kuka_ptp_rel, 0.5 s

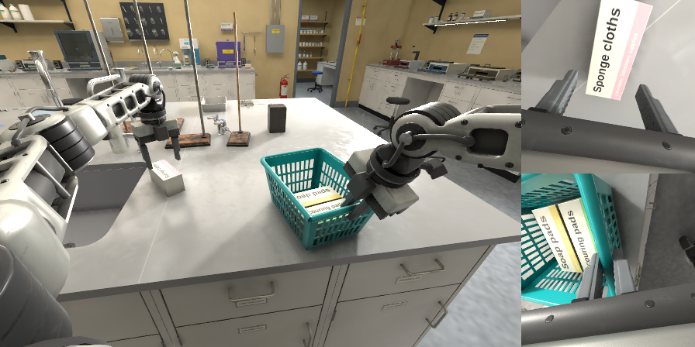R joints 111 1 -111 75 -68 55 -79, 497 114 1041, 20 32 -93, -49 -78 -38, 14. L joints 91 70 -79 43 -99 98 -128, 415 644 1024, 0 0 -100, 98 -18 0, 75. Torso joints 435. Camera 112 54 1332, 69 51 -51, 60 -80 0

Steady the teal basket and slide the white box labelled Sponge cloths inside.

R: PTP_REL {A1 0.03, A2 0.02, A3 0.00, A4 0.06, A5 -0.01, A6 -0.01, A7 0.03}
R: GRIP(12.5)
L: PTP_REL {A1 -4.88, A2 0.52, A3 -0.13, A4 0.45, A5 2.41, A6 -4.40, A7 0.16}
L: GRIP(69.2)
